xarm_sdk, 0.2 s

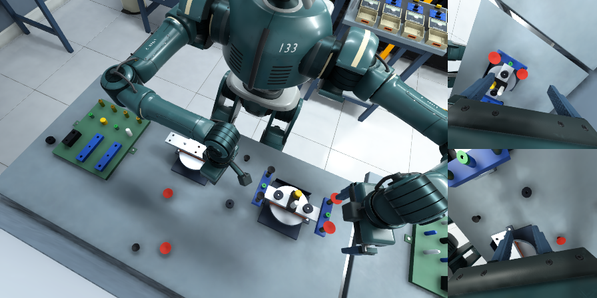R 396 18 114, -1 -2 -100, 99 -14 -1, 41. L 407 346 216, -1 1 -100, 94 33 -1, 110. Base. Camera 629 108 757, -44 -15 -89, -43 90 6
right.set_servo_cartesian([395.9, 18.2, 113.6, -179.7, 0.9, 82.0])
right.set_gripper_position(316)
left.set_servo_cartesian([407.4, 345.6, 215.9, -179.6, -0.6, 109.5])
left.set_gripper_position(850)
base.move(0.0, 0.0, 0.0)

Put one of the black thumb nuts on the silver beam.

right.set_servo_cartesian([418.0, 57.6, 99.0, -179.7, 0.9, 78.8])
left.set_servo_cartesian([407.4, 345.7, 215.9, -179.6, -0.5, 109.5])
